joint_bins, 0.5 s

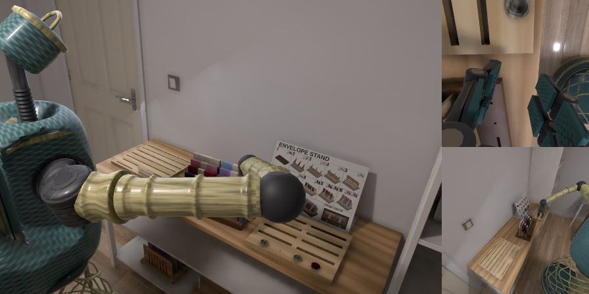R joints 108 55 55 114 -88 -67 -31, 664 -285 897, 0 1 -100, -100 7 0, 46. Torso joints 683. Base. Camera -136 -992 1744, 61 65 -45, 74 -67 3

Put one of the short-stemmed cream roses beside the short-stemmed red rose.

126 148 122 110 127 129 36 105 128 128 128 128
